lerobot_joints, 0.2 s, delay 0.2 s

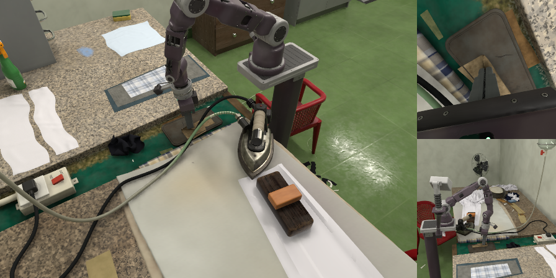R joints -4 55 -13 119 44 17 150, 398 -56 7, -9 3 -100, -31 -95 0, 1. Camera 770 707 819, -35 -59 -73, -85 53 -2
{"j1.pos": -4.2, "j2.pos": 54.7, "j3.pos": -12.8, "j4.pos": 119.0, "j5.pos": 44.2, "j6.pos": 16.7, "j7.pos": 150.5, "grip.pos": 1}

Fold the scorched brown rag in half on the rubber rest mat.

{"j1.pos": -4.8, "j2.pos": 54.5, "j3.pos": -13.5, "j4.pos": 118.4, "j5.pos": 45.7, "j6.pos": 18.5, "j7.pos": 153.1, "grip.pos": 0}
